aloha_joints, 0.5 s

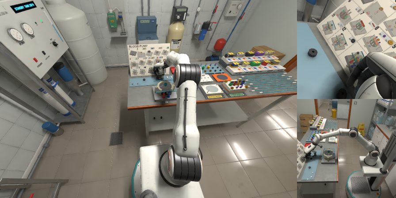R joints 11 48 66 22 49 -74, 837 -45 21, 0 0 -100, 87 49 0, 19, tips 24 38 155, 24 95 156, 9 62 105, -14 57 94, -31 55 84. Torso joints 459. Base. Camera 19 147 671, 63 -7 -77, -11 -99 0
[0.190, 0.830, 1.146, 0.390, 0.857, -1.298, 0.14, 0.024, 0.038, 0.155, 0.024, 0.095, 0.156, 0.009, 0.062, 0.105, -0.014, 0.057, 0.094, -0.031, 0.055, 0.084, 0.459, 0.000, 0.000, 0.000]

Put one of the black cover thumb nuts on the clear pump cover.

[0.185, 0.838, 1.173, 0.425, 0.820, -1.317, 0.14, 0.024, 0.038, 0.154, 0.024, 0.095, 0.156, 0.009, 0.062, 0.105, -0.014, 0.057, 0.093, -0.030, 0.055, 0.084, 0.460, 0.000, 0.000, 0.000]
